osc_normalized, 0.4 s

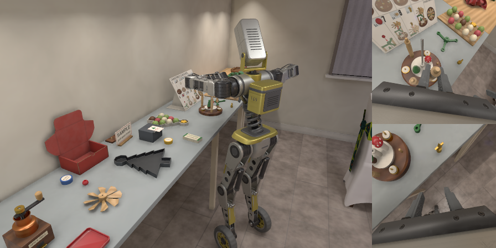R 378 -292 121, 37 0 -93, -1 -100 0, 50. L 495 -129 194, 63 -32 -71, -45 -89 1, 19. Base. Camera -970 1142 774, 76 -50 -41, -55 -83 -1

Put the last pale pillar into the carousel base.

[0.000, 0.000, 0.000, 0.000, 0.000, 0.000, 0.09, 0.128, -0.006, -0.228, 0.004, 0.002, -0.086, 0.84, 0.000, 0.000, 0.000]
